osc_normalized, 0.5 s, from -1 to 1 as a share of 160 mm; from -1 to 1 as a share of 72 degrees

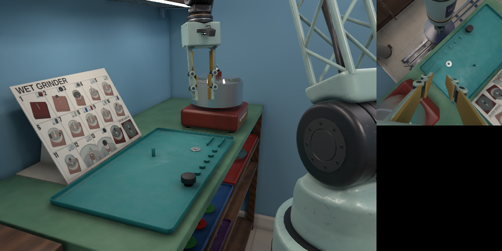R 454 -452 189, -9 10 -99, 78 62 -1, 45. Base. Camera 118 536 408, 35 -88 -31, -93 -37 0

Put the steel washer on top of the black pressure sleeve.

[-0.042, 0.443, -0.531, -0.043, -0.037, -0.001, 0.49, 0.000, 0.000, 0.000]
